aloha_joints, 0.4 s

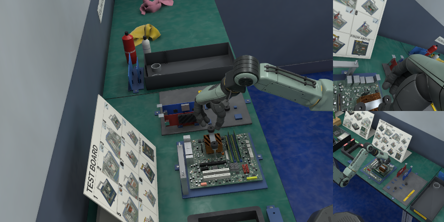R joints -11 11 108 -24 -90 36, 619 38 128, -1 0 -100, 86 -51 0, 29, tips 19 32 148, 31 80 150, 8 81 150, -13 48 80. Torso joints 709. Base. Camera 490 1070 991, 20 -77 -61, -98 -16 -12
[-0.199, 0.198, 1.885, -0.418, -1.578, 0.623, 0.26, 0.019, 0.032, 0.148, 0.031, 0.080, 0.150, 0.008, 0.081, 0.150, -0.013, 0.048, 0.080, 0.709, 0.000, 0.000, 0.000]

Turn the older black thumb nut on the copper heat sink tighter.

[-0.102, 0.143, 1.931, -0.090, -1.431, 0.137, 0.26, 0.019, 0.031, 0.148, 0.031, 0.080, 0.150, 0.008, 0.081, 0.150, -0.013, 0.048, 0.080, 0.709, 0.000, 0.000, 0.000]
